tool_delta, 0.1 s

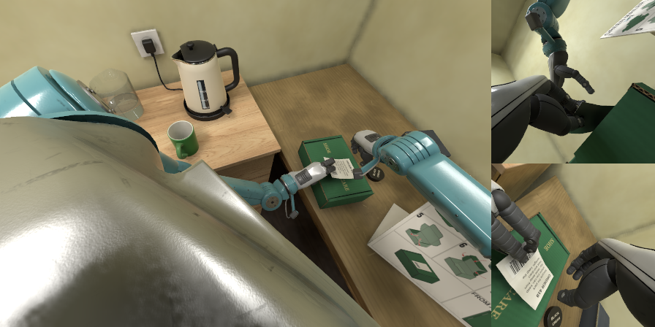R 351 506 321, 31 95 5, -10 -2 99, 30, tips 15 24 125, 21 69 125, 4 70 125. L 270 546 305, 77 40 49, -42 91 -8, 0, tips 16 -40 124, 22 -51 126, 5 -52 125. Base. Head 45 60. Camera 657, 0 86 51, 100 0 0

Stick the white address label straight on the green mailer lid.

R501500502500500500499t500500500i500500501m500500500 L500500500t503488496i498510496m500505497 B500500500
